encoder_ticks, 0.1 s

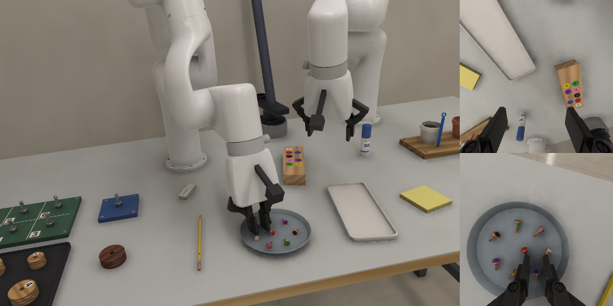R joints -23 9 25 152 -28 7 25, 467 -284 33, 24 1 -97, 5 -100 0, 19. L joints 36 21 15 102 -5 71 3, 384 -52 154, -14 17 -97, -77 -64 0, 82. Camera 1022 -535 482, -85 31 -43, 37 92 -8
1785,2148,2329,3777,1729,2126,2336,19,2463,2282,2221,3204,1987,2860,2085,82

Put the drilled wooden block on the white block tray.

1785,2147,2330,3777,1731,2127,2335,0,2463,2283,2221,3204,1987,2861,2085,82
